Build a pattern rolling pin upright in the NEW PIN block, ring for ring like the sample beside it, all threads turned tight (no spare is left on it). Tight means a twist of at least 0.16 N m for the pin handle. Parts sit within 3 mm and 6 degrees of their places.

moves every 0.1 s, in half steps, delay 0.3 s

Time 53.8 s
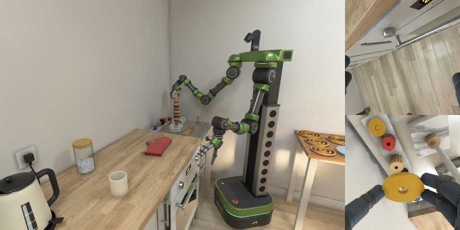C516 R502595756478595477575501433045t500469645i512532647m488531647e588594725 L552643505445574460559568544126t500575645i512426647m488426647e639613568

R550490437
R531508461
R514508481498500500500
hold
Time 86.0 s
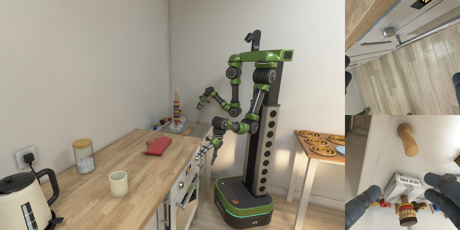C516 R569623743454588486510490401055t500463645i512536647m488536646e654618688 L552643504445574460559568544126t500575645i512426647m488426647e639613568

B505507500
B511514500
B517522500
B522529501
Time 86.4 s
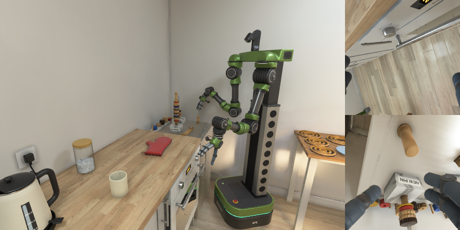C516 R569623743454588486510489401055t500463645i512536647m488536646e653618688 L552643504445574460559568543126t500575645i512426647m488426647e639613568

B527536501
B532542501
B536547500
B539551500
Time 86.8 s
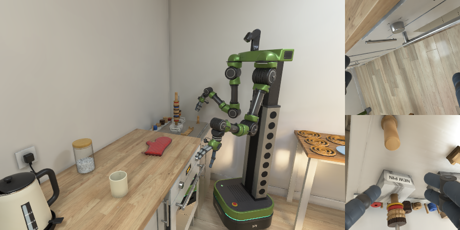C516 R563623732454588486510489401055t500463645i512536647m488536646e649618679 L546643493445574460559568543126t500575645i512426647m488426647e634613559

B541554500
B543556501
B544557501
B544558501
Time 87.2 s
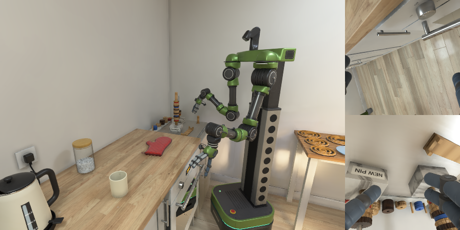C516 R552623710454588486510489401055t500463645i512536647m488536646e638618658 L535643471445574460559568544126t500575645i512426647m488426647e624613537

B544557501
B542555501
B540552501
B537549500
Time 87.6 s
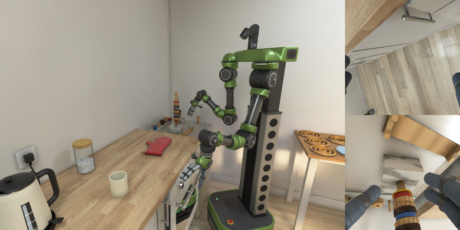C516 R538623682454588486510489401055t500463645i512536647m488536646e624618631 L522643443445574460559568544126t500575645i512426647m488426647e610613511

B534544500
B529539500
B524532501
B519526501
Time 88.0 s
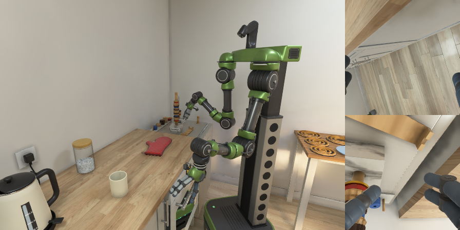C516 R525623658454588486511490401055t500463645i512536647m488536646e612618606 L510643419445574460559568544126t500575645i512426647m488426647e598613486

B514518500
B508511500
hold
hold
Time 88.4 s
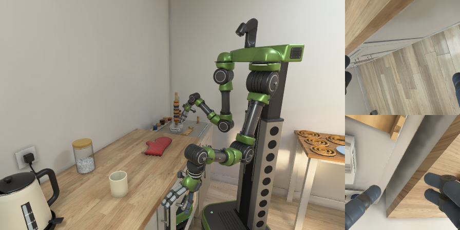C516 R518623643454588486511490401055t500463645i512536647m488536646e604618590 L503643404446574460559568544126t500575645i512426647m488426647e590613470

hold
hold
hold
hold
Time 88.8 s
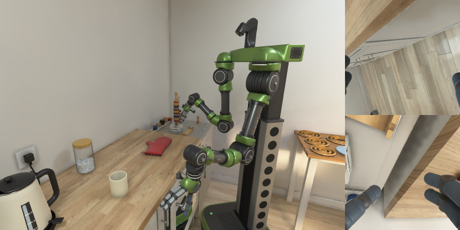C516 R518623642454588486511489401055t500463645i512536647m488536646e602618587 L502643403446574460559568544126t500575645i512426647m488426647e589613467

hold
hold
hold
hold
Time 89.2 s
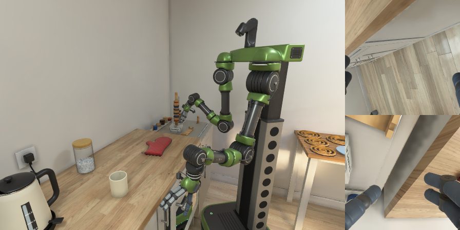C516 R517623642454588486511490401055t500463645i512536647m488536646e602618588 L502643403446574460559568544126t500575645i512426647m488426647e589613467

hold
hold
R480504514502512500500
R461508526502524500500
R439512541504536497500
